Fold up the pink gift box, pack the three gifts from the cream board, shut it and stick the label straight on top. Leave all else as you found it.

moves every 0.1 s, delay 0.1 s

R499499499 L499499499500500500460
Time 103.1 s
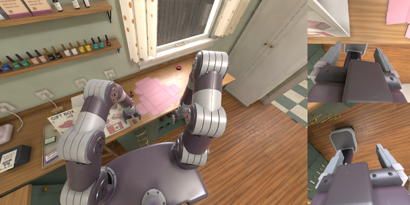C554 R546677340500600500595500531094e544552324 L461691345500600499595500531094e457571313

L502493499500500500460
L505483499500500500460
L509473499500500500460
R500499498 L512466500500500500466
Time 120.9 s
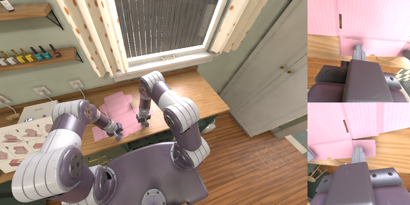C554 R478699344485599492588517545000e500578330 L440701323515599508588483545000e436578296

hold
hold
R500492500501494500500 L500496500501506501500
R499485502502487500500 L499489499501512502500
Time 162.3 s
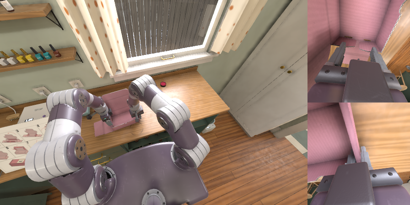C554 R470698356505600501592495538015e491582329 L418688344500600500537500407071e430574304

hold
R500500500501500499493
R500499500
R500498500 L501507497
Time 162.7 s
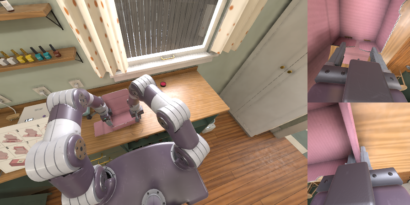C554 R470698357504600501592496538014e491582329 L418688344500600500537500407071e431574304

hold
hold
hold
R500502500501500498506
R500503500
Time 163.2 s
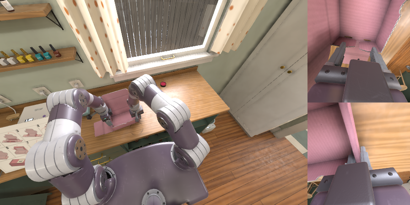C554 R470698357504600501592495538014e491581329 L418688344500600500537500407071e430574304

R500504500
R500504499501500499506
R500505499
R500505499
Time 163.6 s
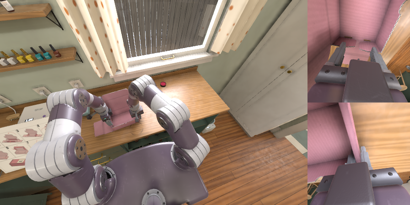C554 R470698357505600502592495538015e491582329 L418688344500600500537500407071e430574305

R500506499
hold
R500506499
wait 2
R500504499500500499490 L499497498501498500500
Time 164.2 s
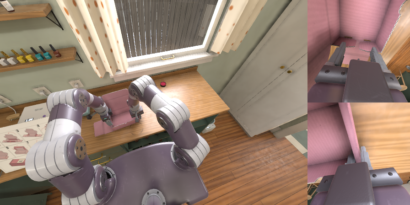C554 R470699357505600502592495538015e490582330 L418688344500600500537500407071e430574305

R500502499 L497488499501495500500
R500501499 L495481502501493500500
R501500499 L494481500500492500500
L492488496500489500500
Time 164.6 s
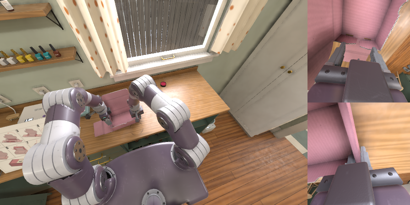C554 R470699356504600502592496538014e491582329 L417683344500600500543500410071e431571302

L490494493500486500500
L489497490500484500500
R502500499 L488498489500482500500
R504500500 L487499489500481500500
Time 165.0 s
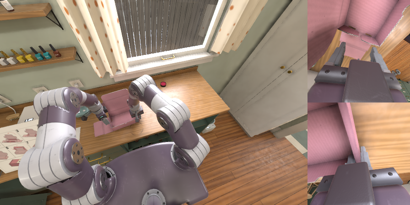C554 R470699356504600502592496538014e491582329 L413680341500600500560500420071e429568300

R506501501 L487499489500481500500
R509501502 L489499489500481500500
R511500503 L489500490500481500500
R512500503 L490501491500481500500
